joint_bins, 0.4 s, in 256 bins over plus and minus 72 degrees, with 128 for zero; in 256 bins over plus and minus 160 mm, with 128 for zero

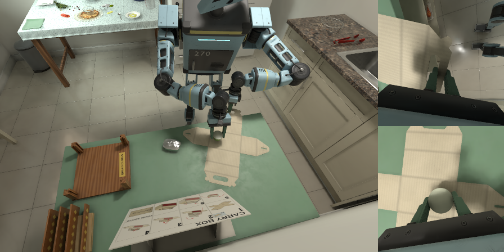R joints 88 6 -71 80 -136 90 60, 579 22 48, 37 3 -93, 11 -99 1, 52. L joints 95 40 -98 132 -125 83 -7, 357 125 -1, 20 -5 -98, -95 22 -21, 17. Torso joints 443. Base. Camera 1087 -153 873, -57 2 -82, 1 100 2

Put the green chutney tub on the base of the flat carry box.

125 127 125 125 125 123 127 114 128 128 128 128 128 128 128 33 128 128 128 128
